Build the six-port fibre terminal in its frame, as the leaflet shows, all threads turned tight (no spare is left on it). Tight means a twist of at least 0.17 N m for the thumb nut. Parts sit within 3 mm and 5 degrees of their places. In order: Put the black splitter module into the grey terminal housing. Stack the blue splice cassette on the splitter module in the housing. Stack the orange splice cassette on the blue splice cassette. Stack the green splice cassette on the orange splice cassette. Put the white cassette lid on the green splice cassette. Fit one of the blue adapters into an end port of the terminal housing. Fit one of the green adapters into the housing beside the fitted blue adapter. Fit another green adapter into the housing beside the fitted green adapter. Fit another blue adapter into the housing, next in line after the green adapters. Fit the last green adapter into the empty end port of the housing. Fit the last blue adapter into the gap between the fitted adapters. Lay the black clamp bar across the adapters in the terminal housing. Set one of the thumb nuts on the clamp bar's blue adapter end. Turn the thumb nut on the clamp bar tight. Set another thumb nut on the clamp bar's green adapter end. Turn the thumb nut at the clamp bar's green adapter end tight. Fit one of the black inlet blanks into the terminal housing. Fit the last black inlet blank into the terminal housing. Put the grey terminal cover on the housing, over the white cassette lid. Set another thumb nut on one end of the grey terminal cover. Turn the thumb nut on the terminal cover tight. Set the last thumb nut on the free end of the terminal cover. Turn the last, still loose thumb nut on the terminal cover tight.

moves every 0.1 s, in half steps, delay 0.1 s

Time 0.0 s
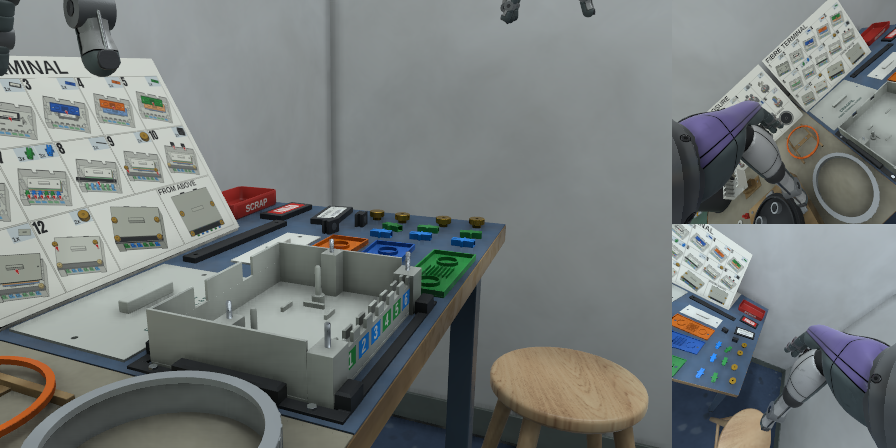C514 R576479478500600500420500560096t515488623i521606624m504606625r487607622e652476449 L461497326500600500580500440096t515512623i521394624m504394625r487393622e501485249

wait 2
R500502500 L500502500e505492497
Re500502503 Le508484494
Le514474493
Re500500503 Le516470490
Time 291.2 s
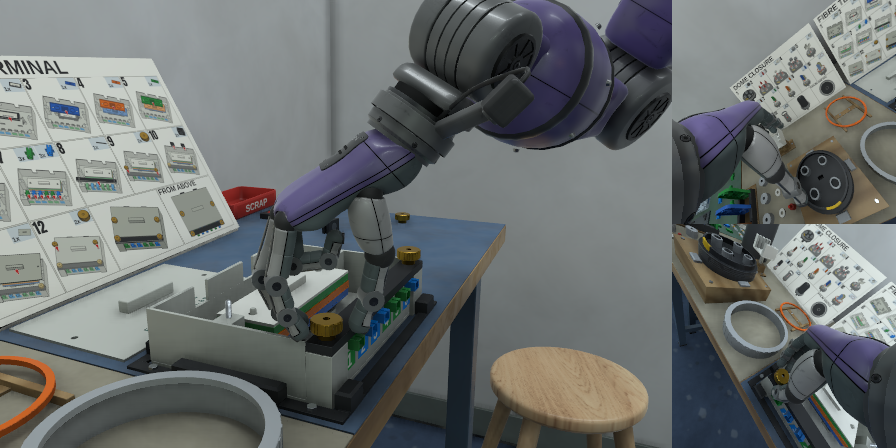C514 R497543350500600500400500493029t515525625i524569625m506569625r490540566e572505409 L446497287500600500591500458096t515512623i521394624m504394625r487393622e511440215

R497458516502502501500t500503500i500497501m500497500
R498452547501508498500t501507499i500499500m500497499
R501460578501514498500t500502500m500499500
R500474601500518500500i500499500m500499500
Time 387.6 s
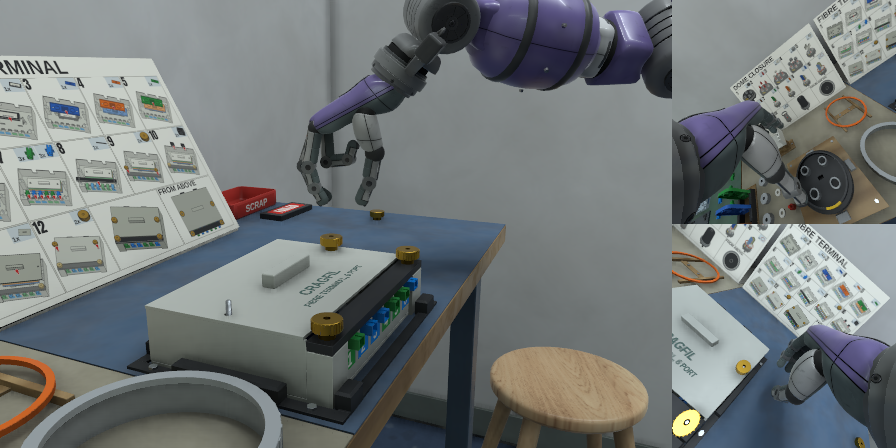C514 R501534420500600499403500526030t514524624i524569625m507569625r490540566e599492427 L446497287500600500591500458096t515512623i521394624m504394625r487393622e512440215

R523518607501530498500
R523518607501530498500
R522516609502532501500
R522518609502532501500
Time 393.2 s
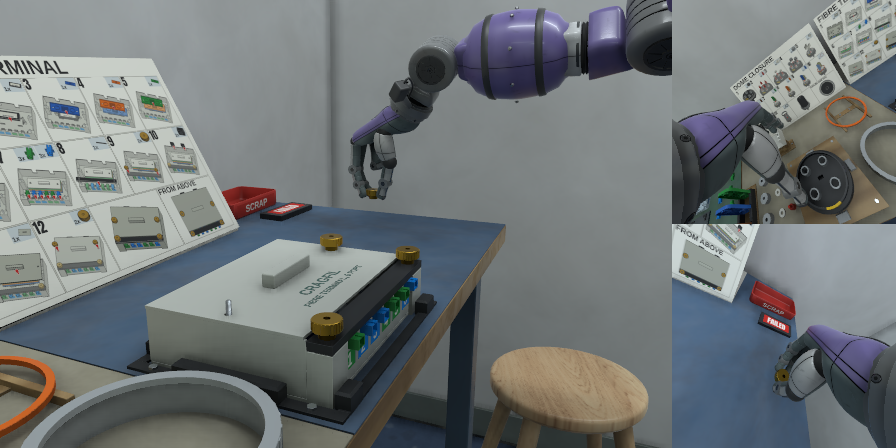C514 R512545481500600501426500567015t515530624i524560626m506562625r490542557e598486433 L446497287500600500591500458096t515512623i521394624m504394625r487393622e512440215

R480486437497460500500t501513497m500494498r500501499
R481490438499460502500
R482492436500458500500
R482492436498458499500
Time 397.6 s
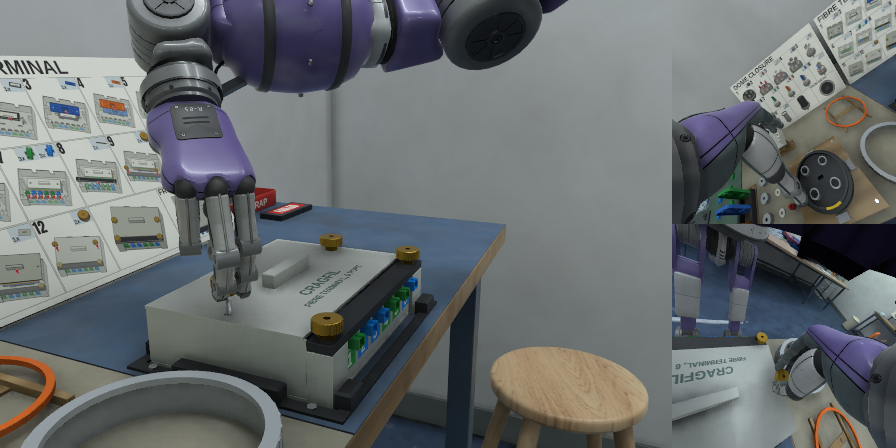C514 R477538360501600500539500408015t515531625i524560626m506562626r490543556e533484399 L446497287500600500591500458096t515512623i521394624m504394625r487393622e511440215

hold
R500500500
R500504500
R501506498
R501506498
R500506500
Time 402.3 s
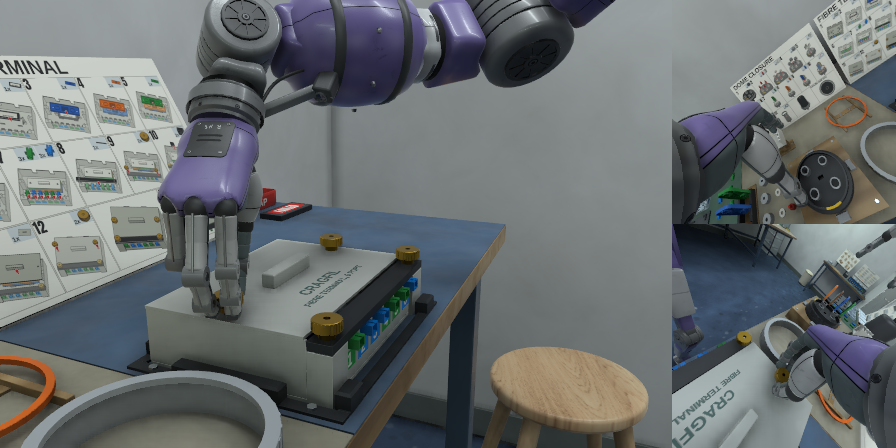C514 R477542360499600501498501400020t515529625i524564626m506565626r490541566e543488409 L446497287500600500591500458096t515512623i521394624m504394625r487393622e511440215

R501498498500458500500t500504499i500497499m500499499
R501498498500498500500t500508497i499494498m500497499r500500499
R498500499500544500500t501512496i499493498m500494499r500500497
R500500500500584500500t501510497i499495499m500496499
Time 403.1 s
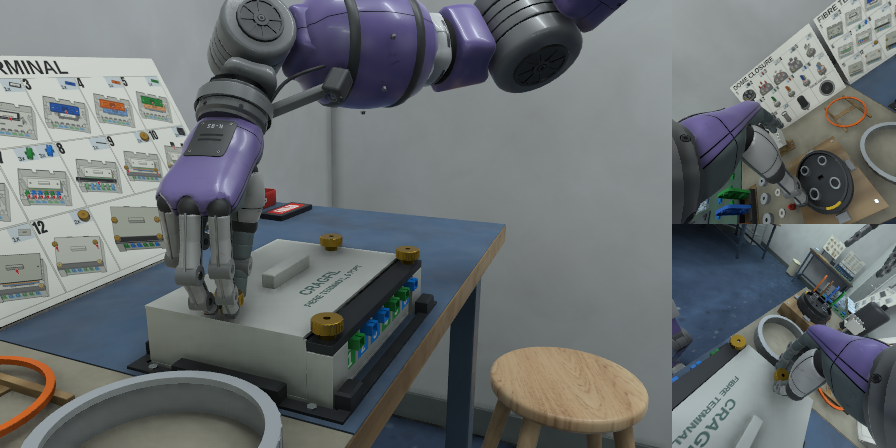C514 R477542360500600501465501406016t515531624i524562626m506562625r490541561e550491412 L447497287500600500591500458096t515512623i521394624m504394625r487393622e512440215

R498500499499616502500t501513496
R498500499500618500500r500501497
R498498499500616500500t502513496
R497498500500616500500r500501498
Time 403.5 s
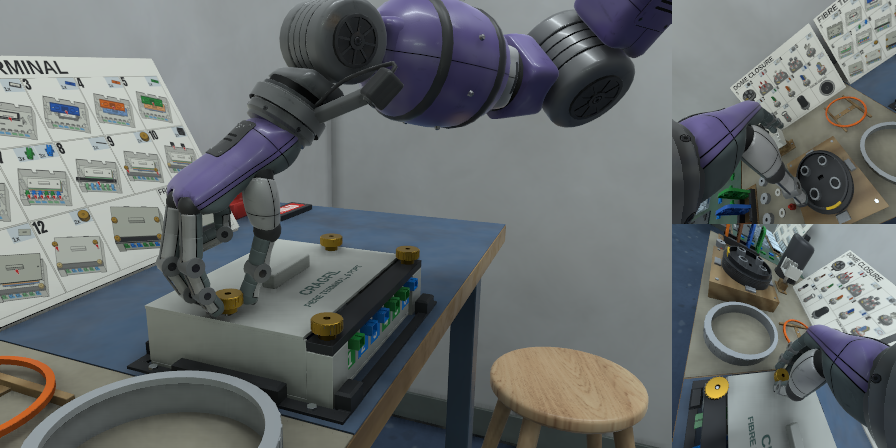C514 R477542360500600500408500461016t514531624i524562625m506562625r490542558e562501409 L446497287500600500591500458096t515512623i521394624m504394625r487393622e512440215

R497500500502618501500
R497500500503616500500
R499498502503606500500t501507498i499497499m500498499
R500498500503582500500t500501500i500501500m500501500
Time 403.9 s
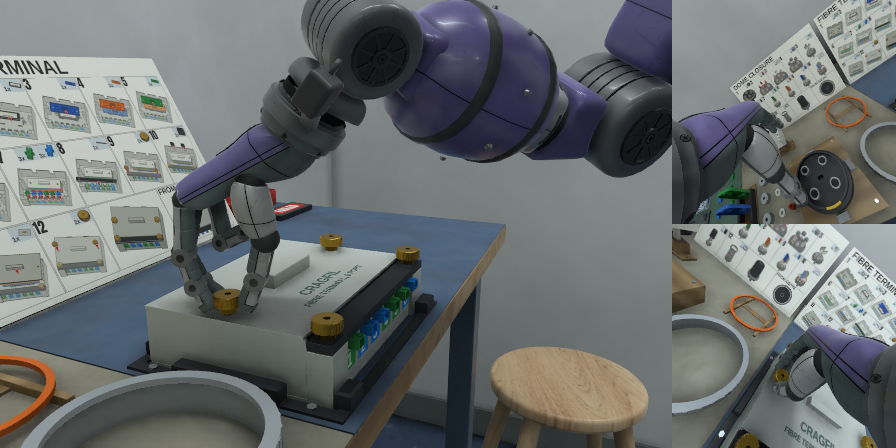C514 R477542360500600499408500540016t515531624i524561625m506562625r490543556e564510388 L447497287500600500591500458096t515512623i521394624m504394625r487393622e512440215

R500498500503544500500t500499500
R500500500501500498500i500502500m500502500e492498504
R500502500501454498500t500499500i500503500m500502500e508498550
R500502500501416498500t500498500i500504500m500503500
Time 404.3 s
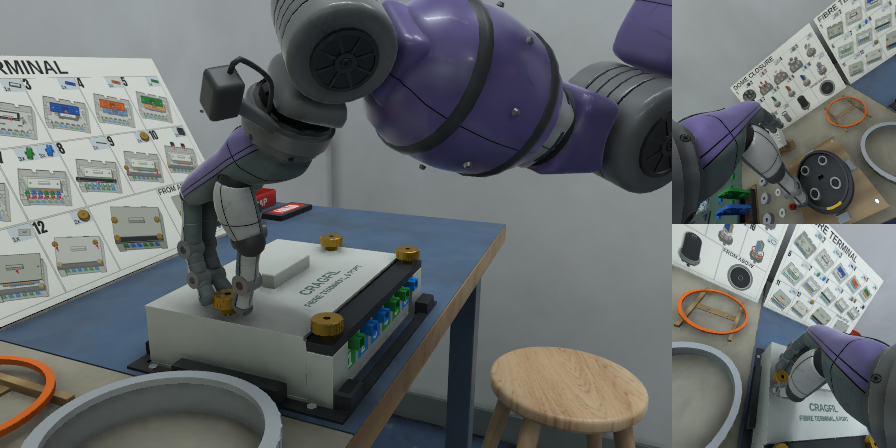C514 R477541360499600500428500569019t514528625i524562625m507563625r490543556e561511378 L446497287500600500591500458096t515512623i521394624m504394625r487393622e511440215

R502500501501392498500t500497499i500505500m500504500r500498504
R502502501498386499500r500499505
R500500500498382499500t501499500r500499505e497452614
R500500500498382499500r500499505
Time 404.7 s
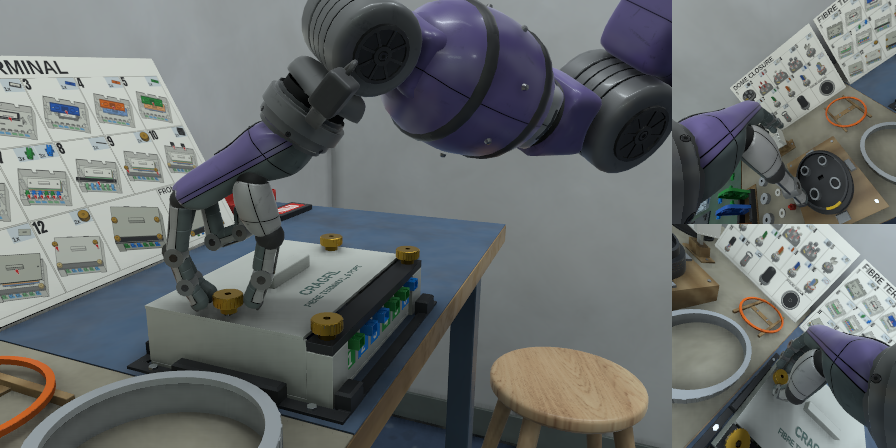C514 R477542360500600501400500509027t514526624i524568625m507567625r490541560e564508397 L446497287500600500591500458096t515512623i521394624m504394625r487393622e512440215

R502500501498382499500r500499505
R502500501497384497500
R499498502496382499500
R499498502496382499500
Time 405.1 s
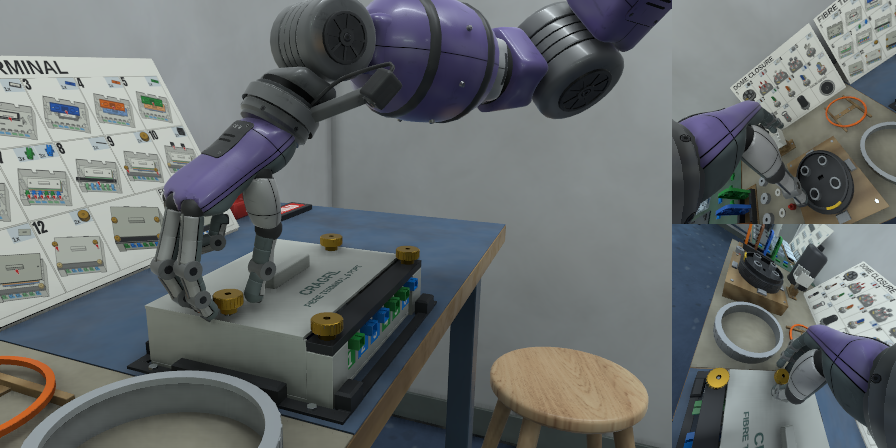C514 R477542360500600502425501433028t515525624i524568625m507568625r490540565e558496414 L446497287500600500591500458096t515512623i521394624m504394625r487393622e512440215

R498498499497380500500t500505500i500495500m500496500
R498498499498382499500
R500498497498396499500t500505500i500495500m500496500
R500496497498418499500t500504500i500494500m500496500
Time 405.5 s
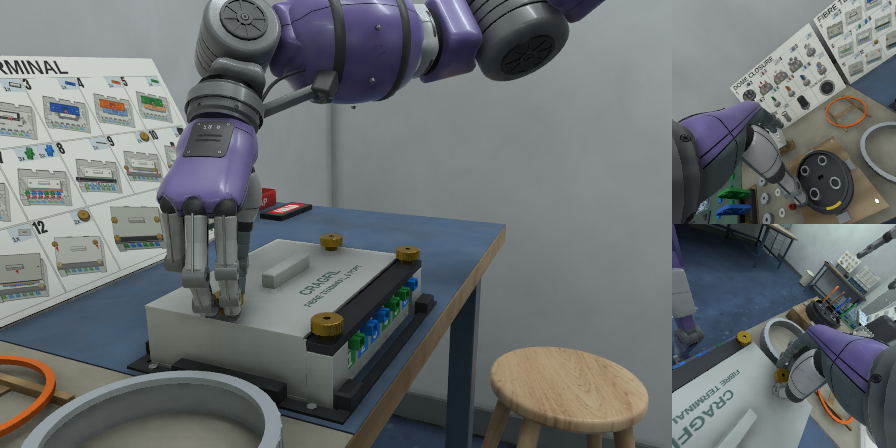C514 R477542360499600501498501400021t515529624i524565626m507565625r490540566e542486410 L446497287500600500591500458096t515512623i521394624m504394625r487393622e511440215

R501496498498446499500t499500500i500499500m500496500
R500498500m500495500
R500500500501494498500t500506498i499496498m500499499
Rt501511497i499493498m500499498r500500497
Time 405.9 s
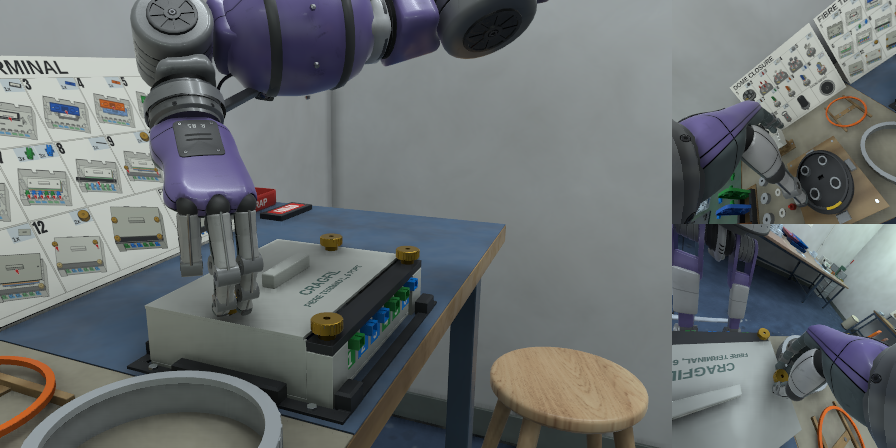C514 R477542360500600500538500408018t515529625i524563626m507561625r490540566e533482402 L446497287500600500591500458096t515512623i521394624m504394625r487393622e511440215

Rt501510498i499494499
R500500500500508500500t501510498i499494499m500497499r500500497
R500500500500524500500r500500497
R500500500500552500500
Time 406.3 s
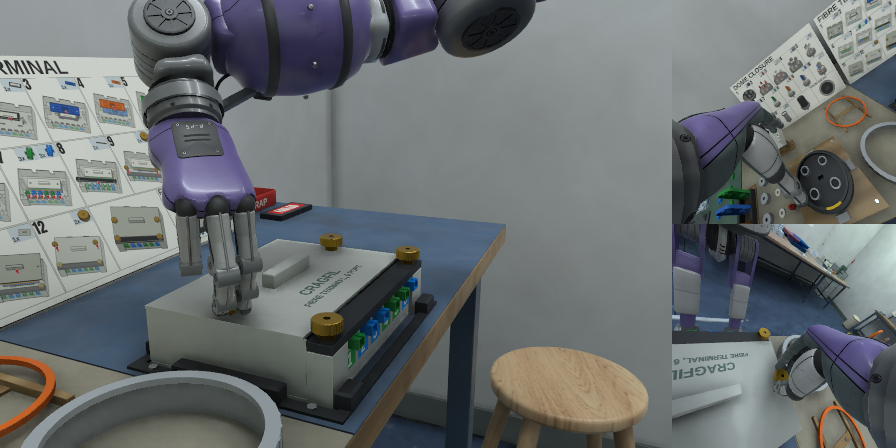C514 R477542360500600500537500407016t515531624i524562626m507562625r490540563e533482402 L446497287500600500591500458096t515512623i521394624m504394625r487393622e511440215

R502502501500586500500r500500497
R502502501499606502500
R502502501499616502500t503511497i498493498m499496499r500501497
R500502500500616500500t503512496i498492497m499495498
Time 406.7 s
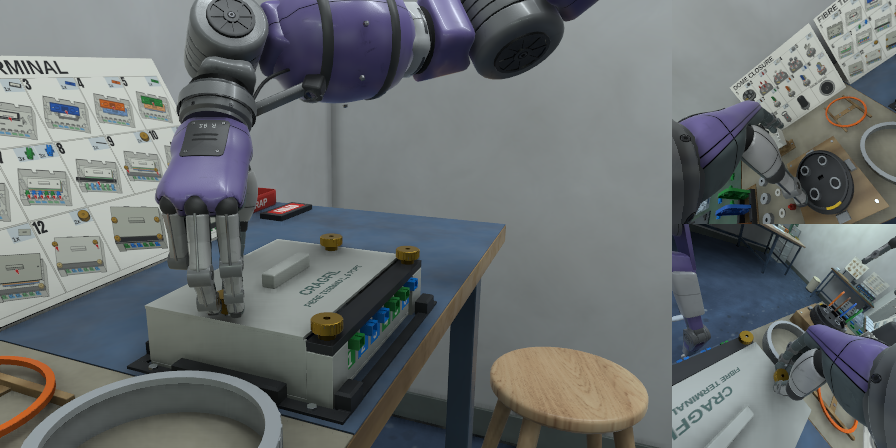C514 R477542360500600501485501401015t514532624i524562626m507562625r490540559e545488411 L446497287500600500591500458096t515512623i521394624m504394625r487393622e512440215

R500502500500618500500r500501498
R500502500499616502500t503512496r500501498
R500500500500618503500r500501499
R498500499502616501500
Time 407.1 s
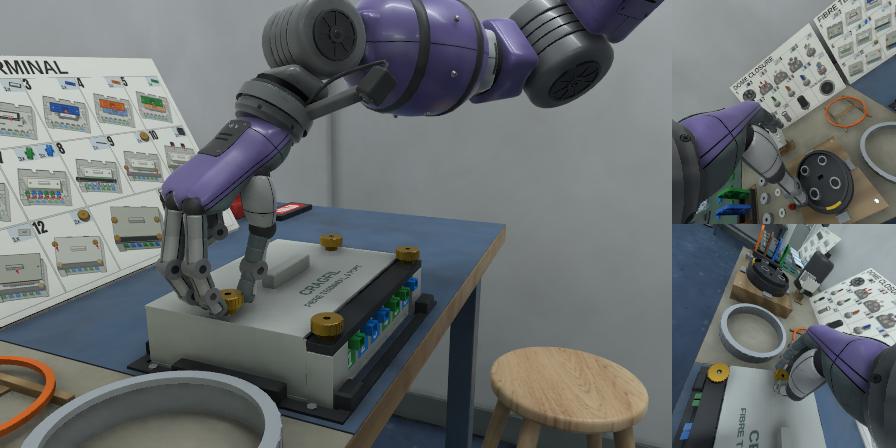C514 R477542360501600500418501443015t515532624i524562625m506561625r490542556e559496414 L446497287500600500591500458096t515512623i521394624m504394625r487393622e512440215

R498500499502616501500
R498500499502620501500
R497500500502620501500
R500500500503606500500t501507498i499496499m500498499
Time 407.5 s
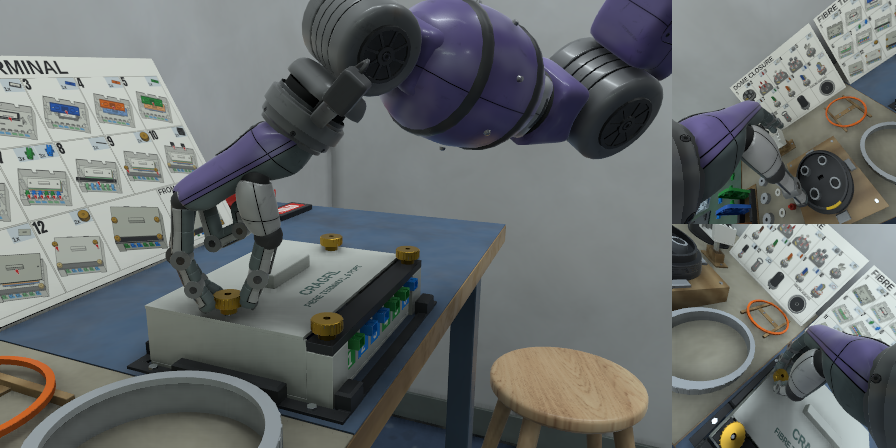C514 R477542360500600499402500520015t515531624i524562625m506561624r490542556e563508397 L446497287500600500591500458096t515512623i521394624m504394625r487393622e511440215

R500500500501584498500t500501500i500501500m500501500
R500500500501544498500t500499500
R500500500501500498500i500502500m500502500
R500502500503454500500t501499500i500503500m500503500e512496549
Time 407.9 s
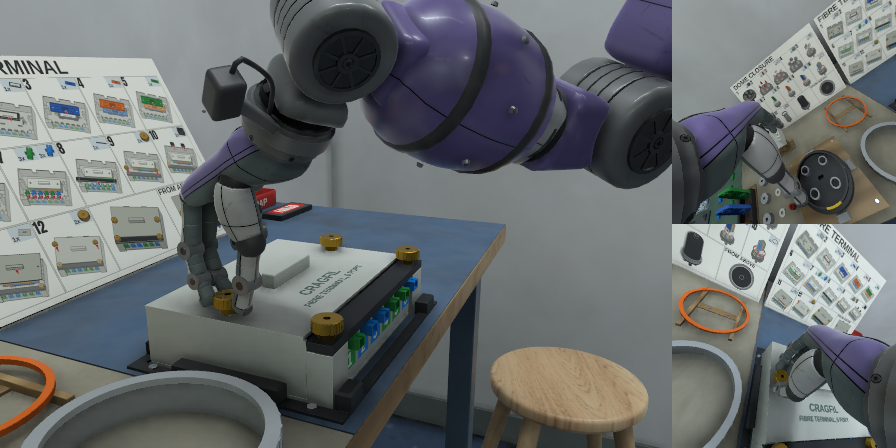C514 R477542360500600499429500571018t514529625i524563625m506562624r490542556e559511379 L446497287500600500591500458096t515512623i521394624m504394625r487393622e511440215

R500502500501416498500t501498500i500503500m500503500
R500500500500392500500t501497500i500503500m500503500
R500500500498384499500
R500500500498382499500i500502500m500502500r500499503e498450610
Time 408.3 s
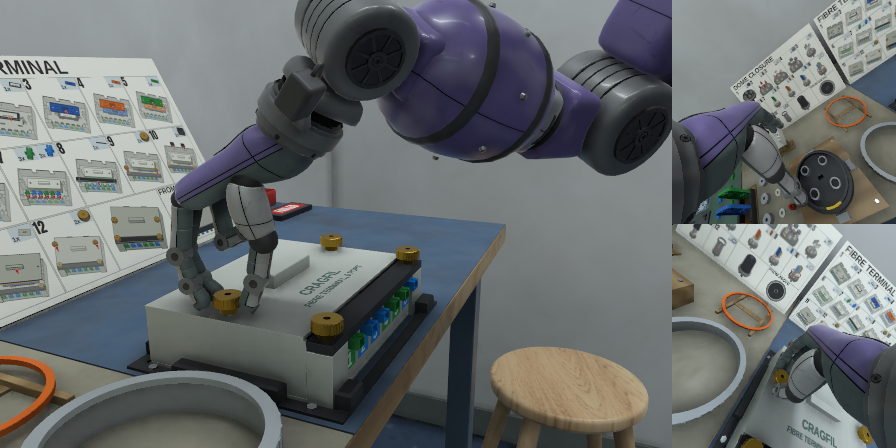C514 R477542360500600501404500529024t515527624i524566625m506565624r490542556e563509393 L446497287500600500591500458096t515512623i521394624m504394625r487393622e512440215

R500500500498380499500m500502501r500499505
R502500501497384500500r500498506
R500498503497382500500r500499506
R499498502498384499500
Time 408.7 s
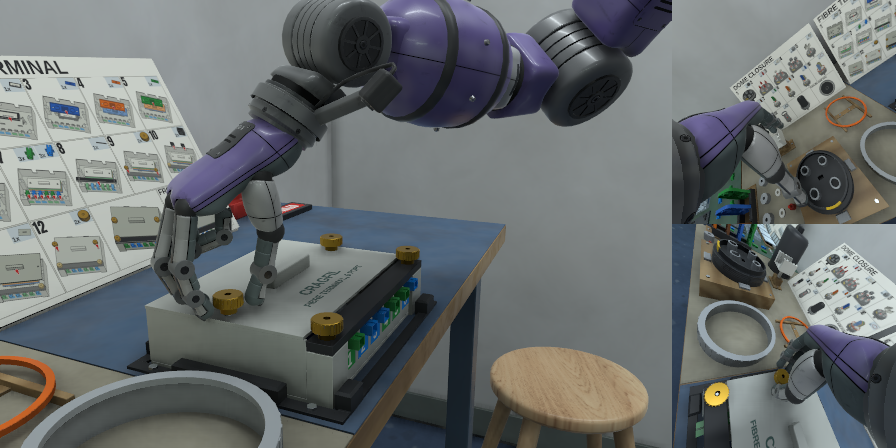C514 R477542360500600502414501449027t515526624i524568625m506568625r490541561e560497413 L446497287500600500591500458096t515512623i521394624m504394625r487393622e512440215

R499498502497386497500r500500503
R498498499497384497500t500505500i500495500m501495500
R498496499496382499500
R500496497497392500500t500505500i500495500m500495500
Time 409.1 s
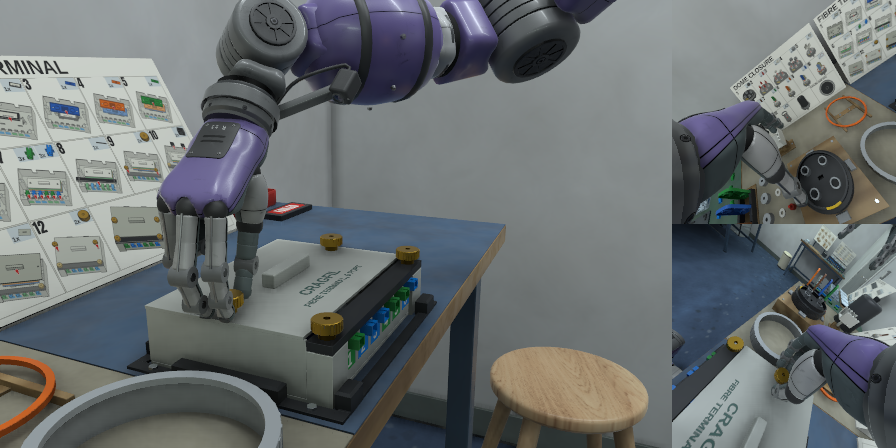C514 R477542360500600501476501403025t515527624i524567625m506566625r490540566e546487414 L446497287500600500591500458096t515512623i521394624m504394625r487393622e511440215

R500498497498416499500t500504500i500499500m500499500
R501498498501456498500t499502500
R501498498501500498500t500504499i499497499m500497499
R500500500500546500500t500509497i499494498m500495498r500500497
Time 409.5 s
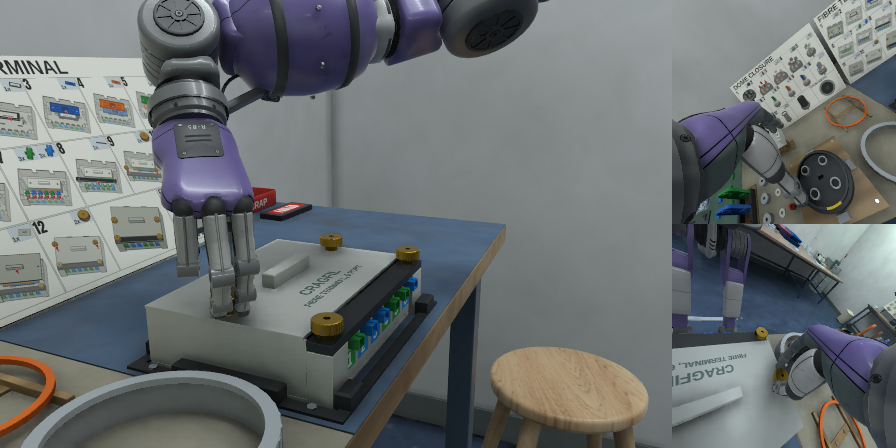C514 R477542360500600500534500406018t516531625i524564626m506563626r490540566e533481403 L446497287500600500591500458096t515512623i521394624m504394625r487393622e511440215

R500500500500584500500t501513496i499493498m499493497
R502500501500606500500t501511497i499495499m500495498r500500497
R500500500500614500500t501508497i499496499m500496498r500500497
R500500500499616502500t501510497i499495499
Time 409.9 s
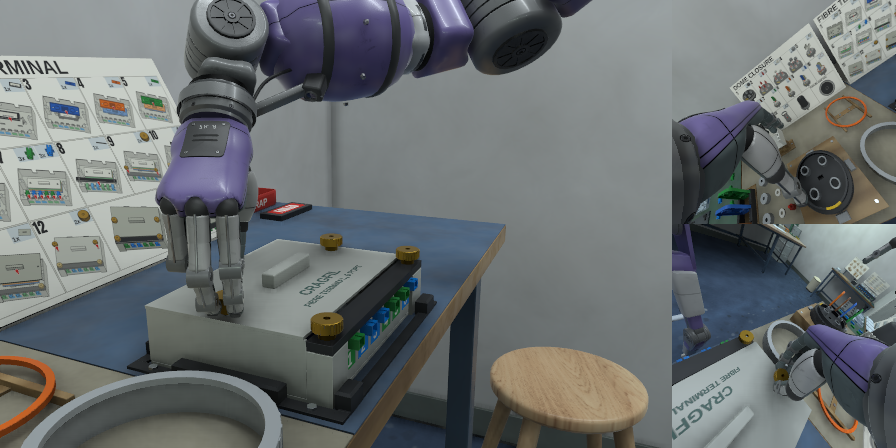C514 R477542360500600501486501401015t515532624i524562625m506562625r490540563e544487412 L446497287500600500591500458096t515512623i521394624m504394625r487393622e512440215

R500500500499612502500t502511497i499494498m500495498r500500497
R500500500499614502500r500501497
R498500499499614502500
R498500499499616502500r500501498
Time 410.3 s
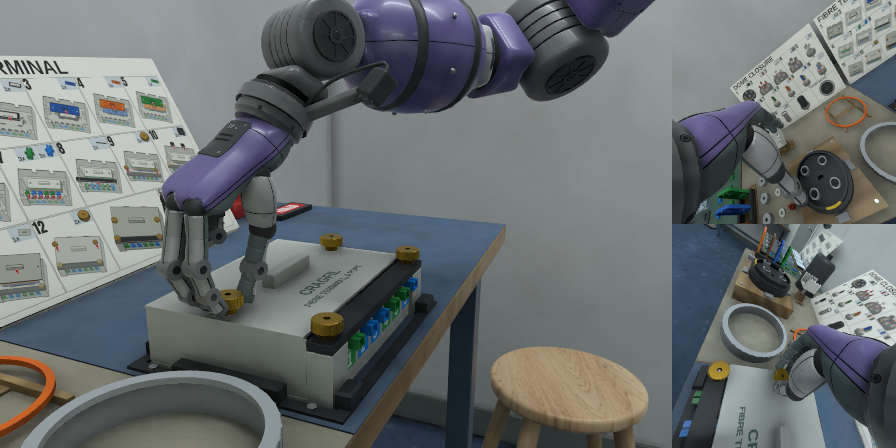C514 R477542360501600501419501441015t515532624i524562625m507562625r490541559e558494415 L446497287500600500591500458096t515512623i521394624m504394625r487393622e512440215

R498500499502616501500t502512496r500501498
R498500499503620500500
R498498499503618500500
R500498500500606500500t501507498i499497499m500497499e474522396
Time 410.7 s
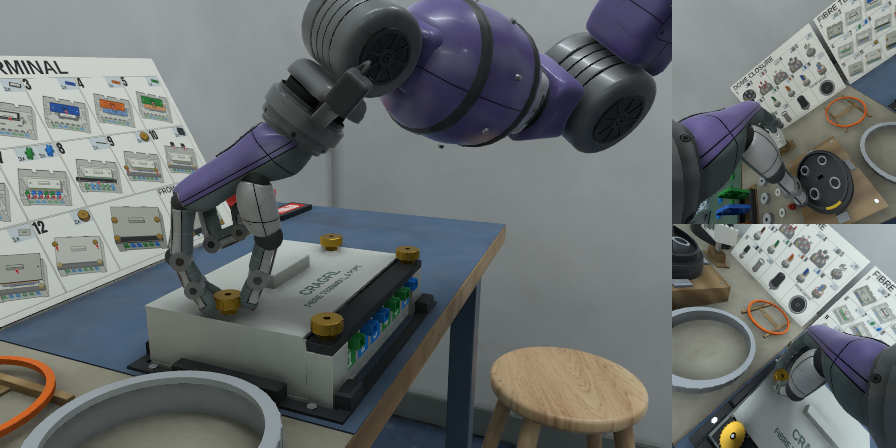C514 R477542360500600500402500519015t515531624i524562625m507561625r490542557e562506399 L447497287500600500591500458096t515512623i521394624m504394625r487393622e511440215

R500498500501586498500t500501500i500499500m500499500
R500500500503548500500t500499500i500501500m500501500r500500501
R500500500503504500500t500499500i500502500m500502500
R500500500501460498500t501499500i500503500m500503500
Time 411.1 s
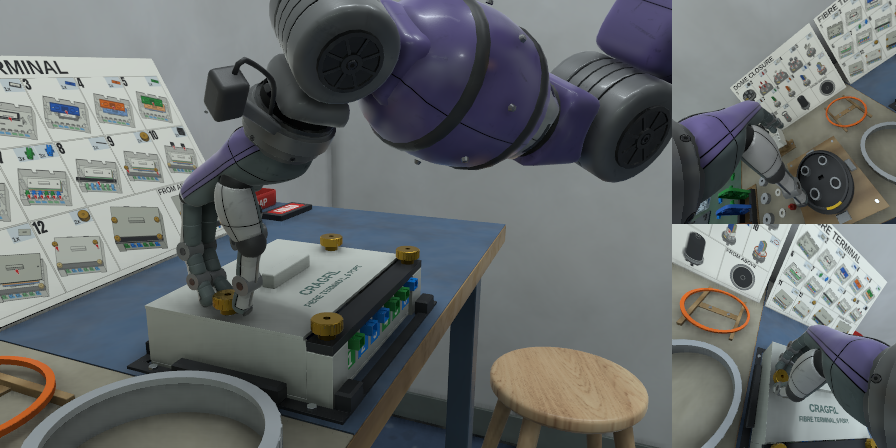C514 R477542360499600499429500570018t514529624i524562625m507562625r490542557e558509382 L446497287500600500591500458096t515512623i521394624m504394625r487393622e511440215

R500500500501420498500t501498500i500503500m500503500
R500502500501394498500t501497500i500503500m500503500e523478607
R502502501498384499500
R502500501498384499500m500502500r500499501
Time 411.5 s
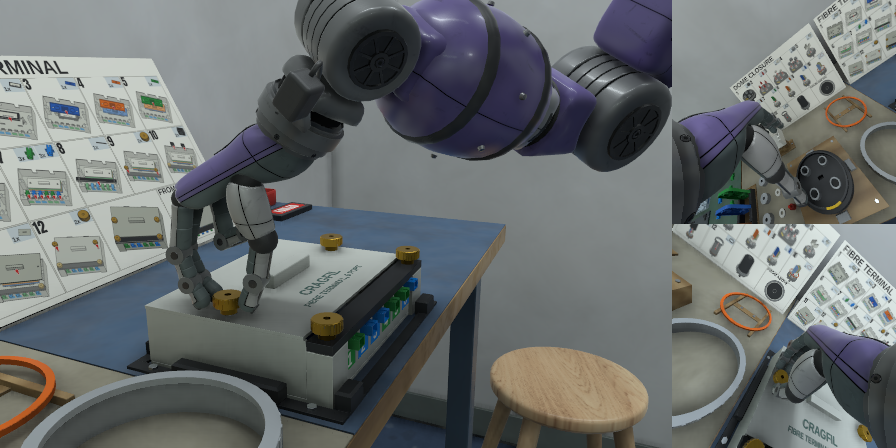C514 R477542360500600501405499530024t515527624i524566625m507566625r490542557e562508395 L446497287500600500591500458096t515512623i521394624m504394625r487393622e511440215

R500498500498382499500i500501500r500498504
R500500500498382499500m500501500r500499505
R499500502497384497500r500499506
R499498502496388499500i500501500
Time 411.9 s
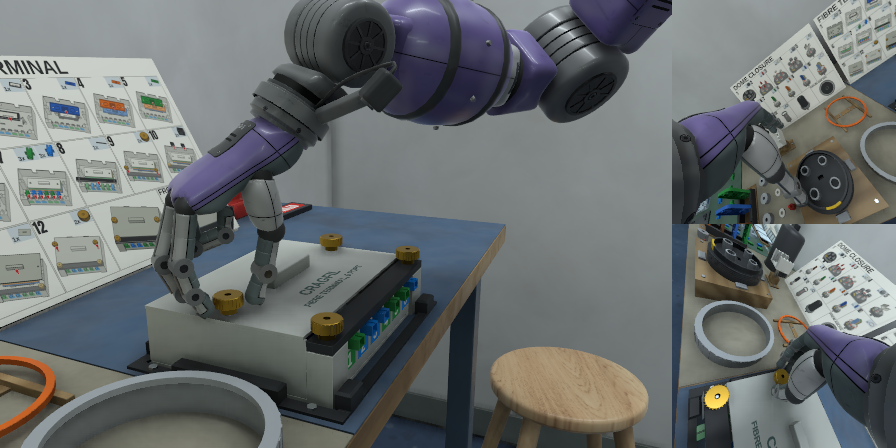C514 R477542360500600502412501452027t515526624i524567625m507567625r490540561e559497413 L446497287500600500591500458096t515512623i521394624m504394625r487393622e512440215

R499498502496388499500r500500503
R500498500498388499500t500504500i500497500m500496500
R498498499498384499500t500505500i500496500m500495500
R500498497498390499500t499505500i500496500m500495500
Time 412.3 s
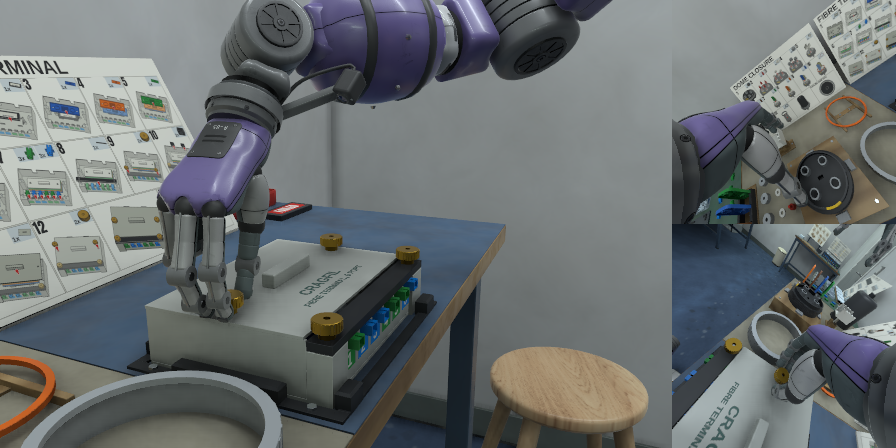C514 R477542360500600501472501404025t516527624i524567625m507567625r490540565e547486415 L446497287500600500591500458096t515512623i521394624m504394625r487393622e511440215

R500498497497408497500t499504500m500495500
R501498498498436499500t500504500i499501500m500501500
R501498498500468500500t500503499i499499500m500499499
Rt500508497i499496499m500497498r500500498
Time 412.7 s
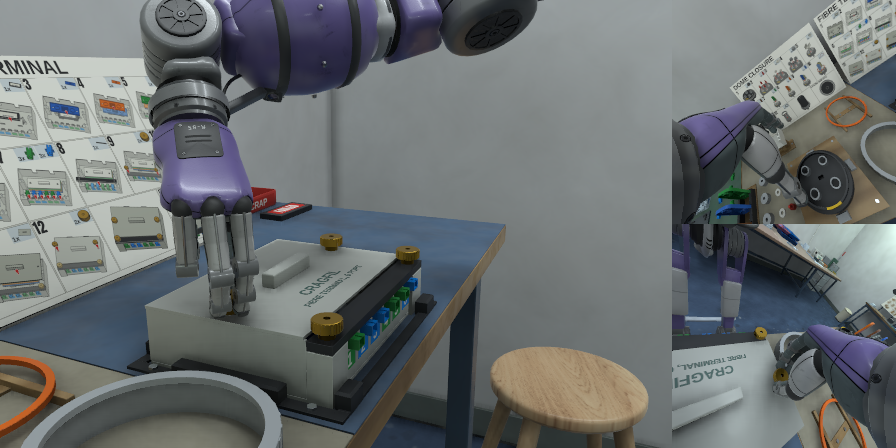C514 R477542360500600500535500406018t515531625i524564625m507562626r490540566e533481403 L446497287500600500591500458096t515512623i521394624m504394625r487393622e511440215

Rm500495498r500500497
Rt500505498i500498499m500497499r500500497
R500498500500504500500t500507498i500498499m500496498r500500497
R500498500500518500500t500508498r500500497
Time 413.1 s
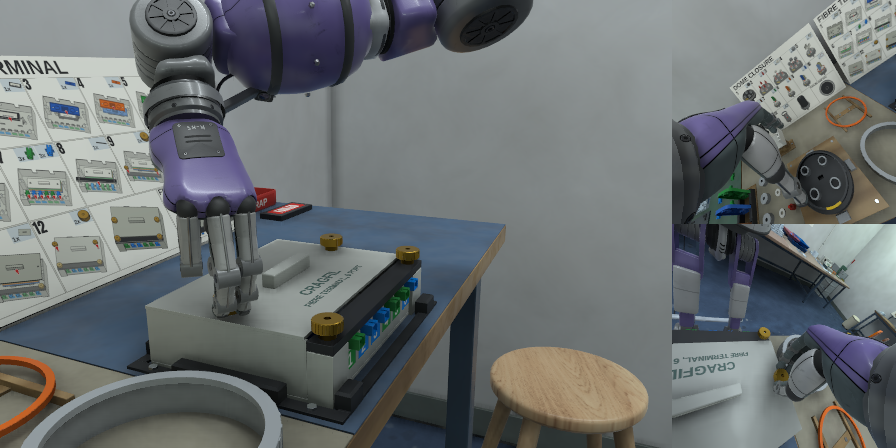C514 R477542360500600500538500408017t515531624i523563625m507562625r490540563e532480402 L446497287500600500591500458096t515512623i521394624m504394625r487393622e511440215

R502500501500542500500i500497500m499496499
R502500501500576500500r500501497
R500500500500602500500t502508498e576528565
R500500500500612500500t502509498i499496499m500496499r500501497
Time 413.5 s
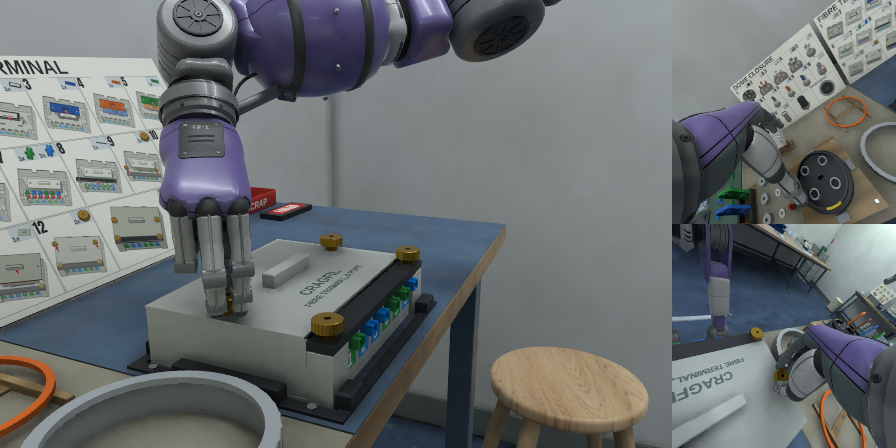C514 R477542360500600501511501401016t514532624i524563625m506562625r490541559e538483408 L446497287500600500591500458096t515512623i521394624m504394625r487393622e512440215

R500500500499612502500t502511497m500495498r500501498e578532541
R501500498499612502500i498495498e576550511
R501500498499612502500t502512497i498494498m500494498r500501499
R498500499499612502500
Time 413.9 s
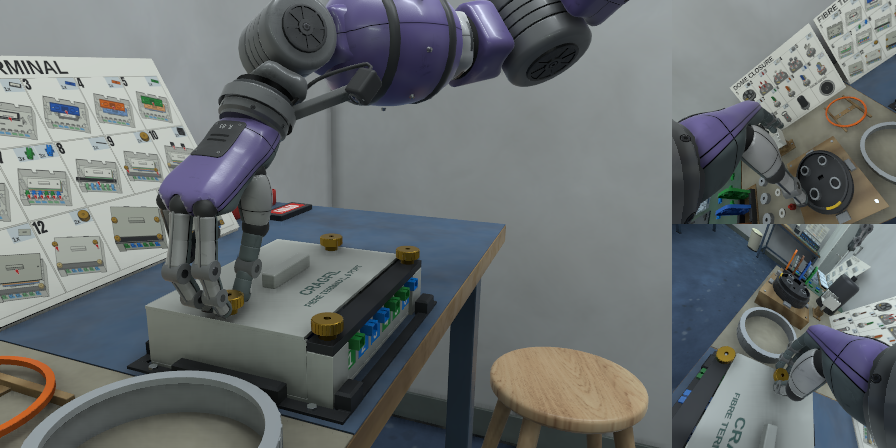C514 R477542360500600501437501422015t515532624i524563625m506561625r490542557e554491417 L446497287500600500591500458096t515512623i521394624m504394625r487393622e512440215

R498500499499616502500
R498500499500616500500
R498500499500616500500
R498500499501618498500e485542395
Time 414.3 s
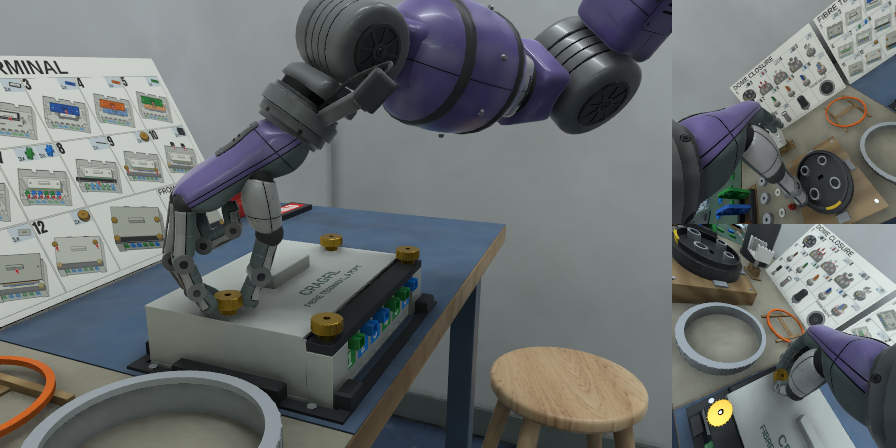C514 R477542360500600499401500490015t515532624i523563625m506560625r490543556e562503406 L446497287500600500591500458096t515512623i521394624m504394625r487393622e511440215

R498500499503614500500t501510497i500496499m500497499
R498500499503594500500t500504499i500499500m500499500
R500500500503568500500t501500500i500501500m500501500
R500500500501522498500t501499500i500502500m500501500e485498480
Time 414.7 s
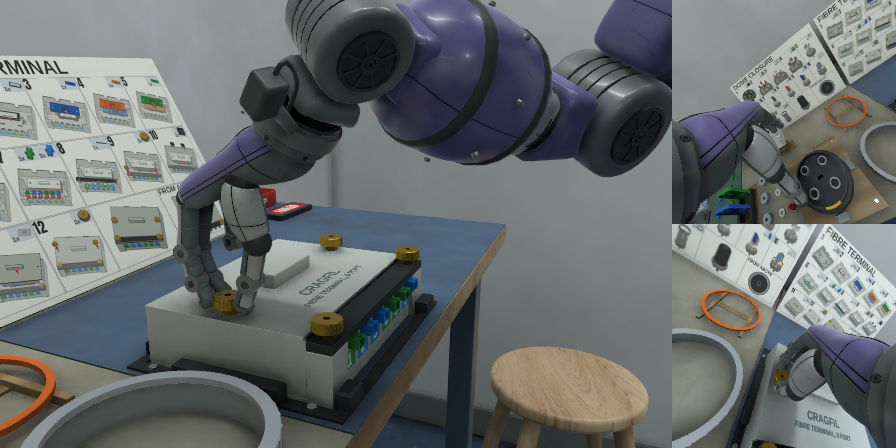C514 R477542360499600499421500562016t514531624i524562625m506561625r490543556e559509386 L446497287500600500591500458096t515512623i521394624m504394625r487393622e511440215

R500502500503480497500t502499500i500503500m500502500
R499502502501434498500t501498500i500503500m500503500
R500502500501402498500t501497500i500504500m500504500e524482597
R502500501501388498500t500497500i500501500
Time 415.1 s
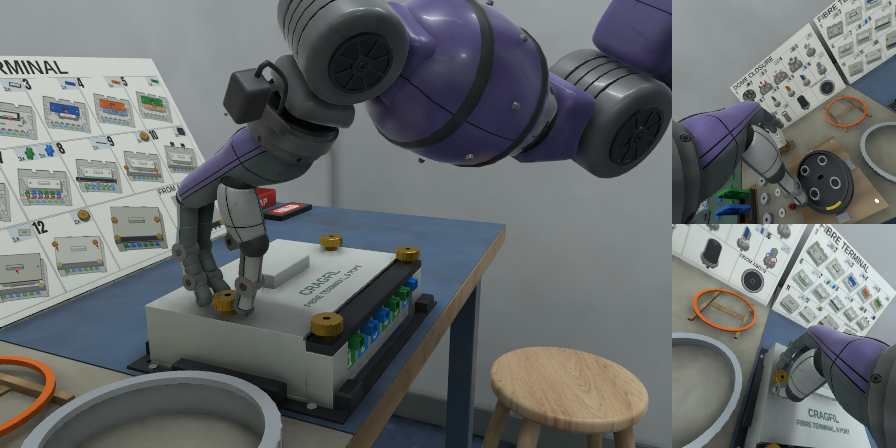C514 R477542360499600500416500555021t515528625i524565625m506563625r490543556e559509388 L446497287500600500591500458096t515512623i521394624m504394625r487393622e511440215

R502500501500382497500m500503500r500499502
R500500500498380499500r500498504
R500500500498382499500i500501500r500498506
R502500501497386497500r500499506
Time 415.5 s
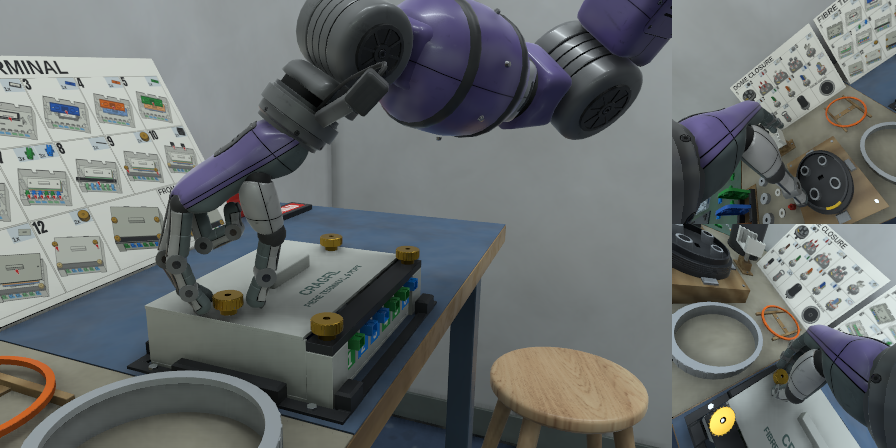C514 R477542360500600501402500478027t515525625i524567625m506567625r490542558e561501409 L446497287500600500591500458096t515512623i521394624m504394625r487393622e512440215

R500500503497386497500r500500505
R497498503496388499500
R497498500497388500500t500503500i500499500m501498500r500500502
R498498499498386499500t500507500i500496500m501495500
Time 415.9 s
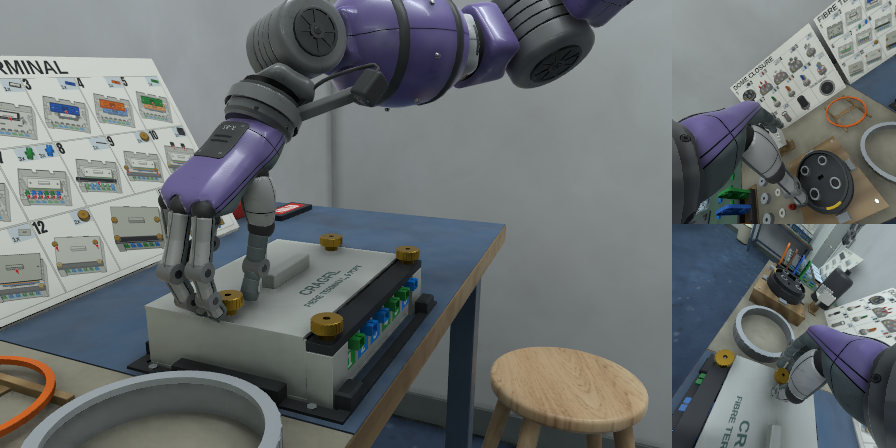C514 R477542360500600501447501415027t515525625i524568625m506567625r490541565e552488418 L446497287500600500591500458096t515512623i521394624m504394625r487393622e511440215

R500498497498386499500m500495500
R500496497498402499500t500506500i500496501m500495500
R500498497500426497500t500506500i500501500m500500499
R501498498500468497500t500505498i500499499m500498499
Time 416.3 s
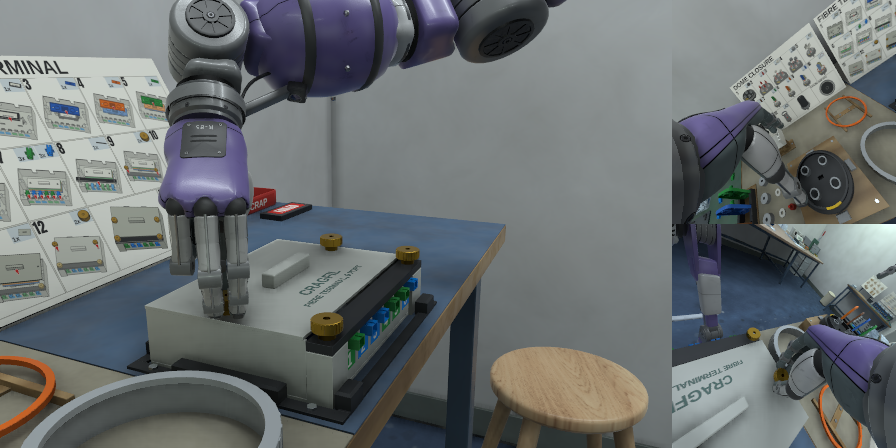C514 R477542360499600500520500402018t515531625i524565626m506563626r490540566e536482408 L446497287500600500591500458096t515512623i521394624m504394625r487393622e511440215

R500500500501512498500t500509496i499497498m500496498r500500498
R502500501500558500500t501513495i499494498m500493497r500500497
R502500501500594500500t501511497i499496499m500494498r500500497e572526567
R500500500500610500500t501509498m499496499r500500497
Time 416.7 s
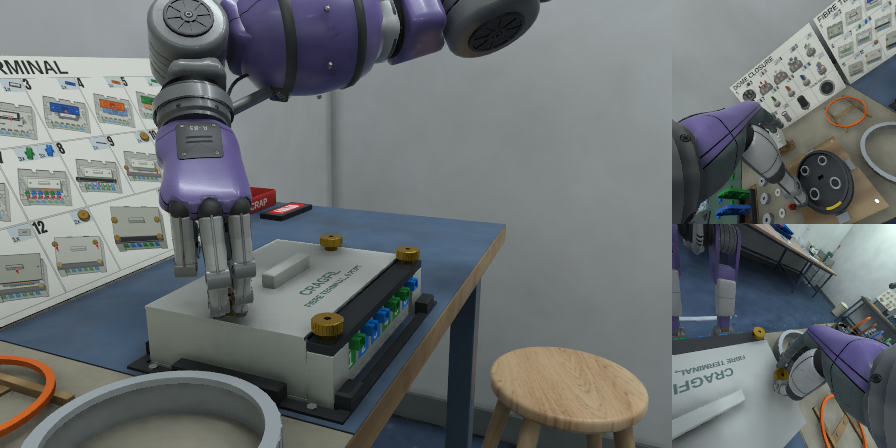C514 R477542360500600501518501402016t515533624i523564625m507562625r490541564e536482407 L446497287500600500591500458096t515512623i521394624m504394625r487393622e511440215

R501498498500614500500t501510497m499495498r500500497e580530550
R501500498499610502500t501512497i499495499m500494498e579546521
R500500500499610502500t502512496m500494498r500501497
R498500499499612502500
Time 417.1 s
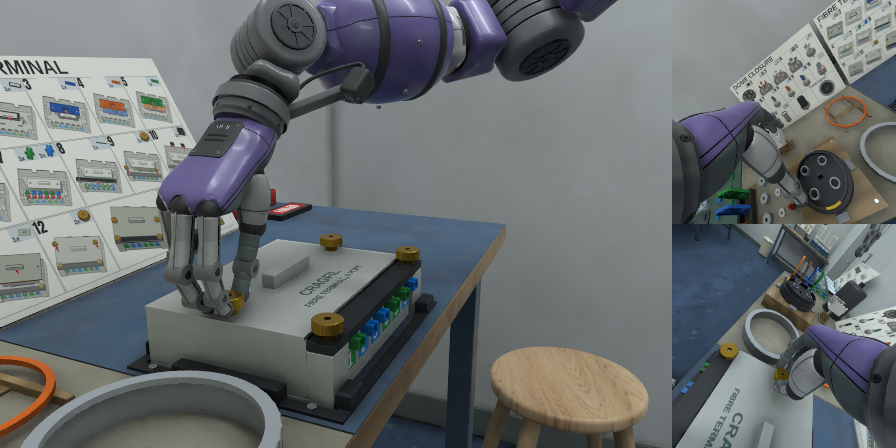C514 R477542360501600501444501417015t514533624i523564625m506562625r490541560e552489417 L446497287500600500591500458096t515512623i521394624m504394625r487393622e512440215

R498500499500614503500r500501497e545566449
R498498499500616503500r500501498
R497498500502618501500
R497500500503616500500e489544403
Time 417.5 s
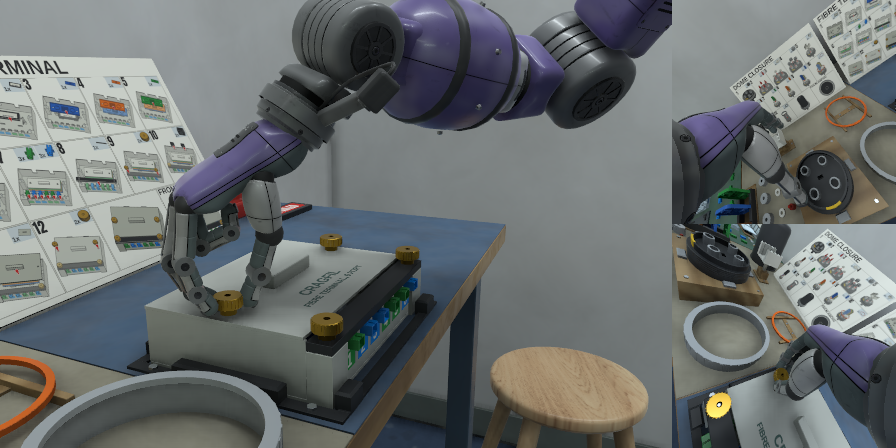C514 R477542360500600500402500482015t515533624i523564625m506562625r490542557e562502408 L446497287500600500591500458096t515512623i521394624m504394625r487393622e511440215

R497500500503616500500m500496498r500501499
R497498500503604500500t500506498i500498499m500498499e468516404
R498498499503580500500t500501500i500501500m500501500r500499500
Rt501500500i500502500m500501500r500499501
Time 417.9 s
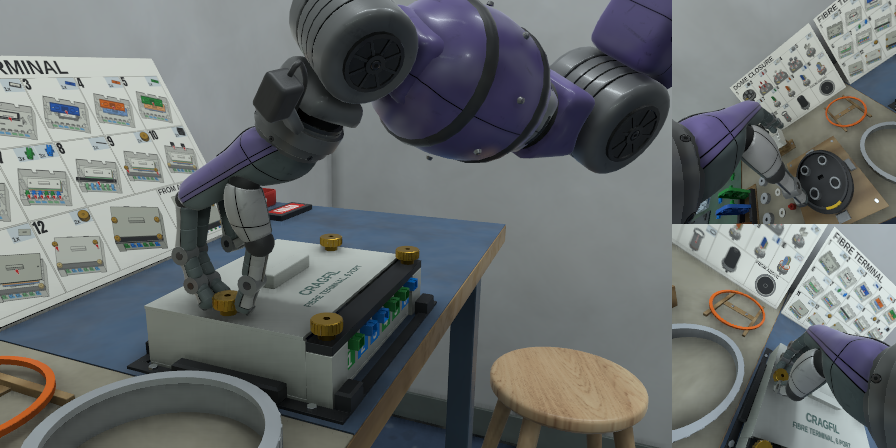C514 R477542360500600499418500557016t515531624i523563625m506561625r490543556e559509388 L446497287500600500591500458096t515512623i521394624m504394625r487393622e512440215

R500500500501496498500t502500499i500503500m500502500
R499500502501450498500t502499499i500503500m500503500
R499502502500414500500t501498500i500504500m500504500e523486589
R502502501500390500500t500498500i500502500
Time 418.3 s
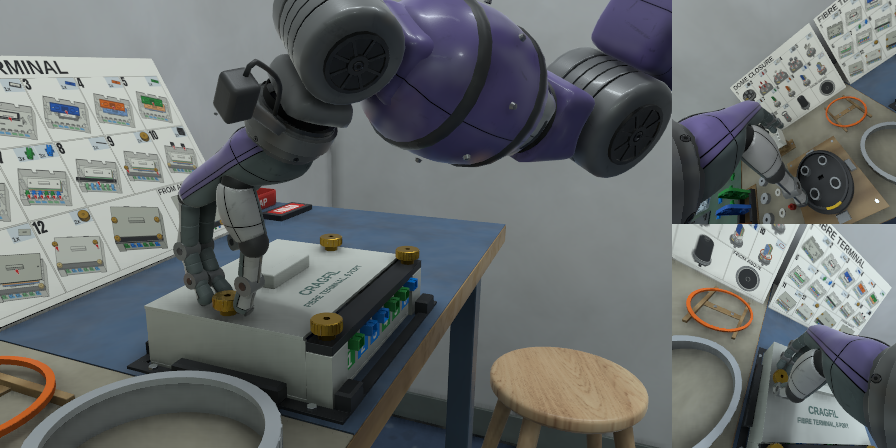C514 R477542360500600500420500560021t515529624i523566625m506563625r490542557e558509387 L446497287500600500591500458096t515512623i521394624m504394625r487393622e511440215

R502500501500382500500t500498500i500499500
R500498500498384499500m500501500
R500500500498382499500i500500501m500502500r500499504
R500500500498384499500r500499505
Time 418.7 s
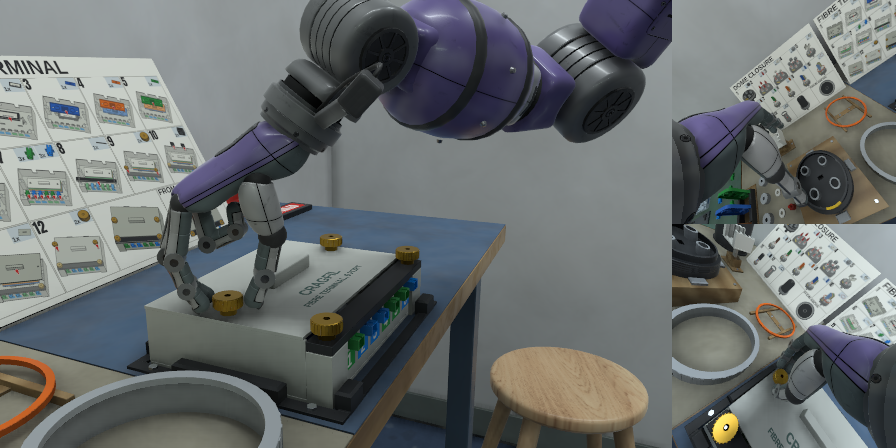C514 R477542360500600501401500487025t515526624i523567625m506566625r490542557e561501408 L446497287500600500591500458096t515512623i521394624m504394625r487393622e512440215

R500500503498390499500r500499506
R497498503498392499500r500499505
R497498503497390497500r500499504
R498498499497388497500t500503501i500495500m500496501
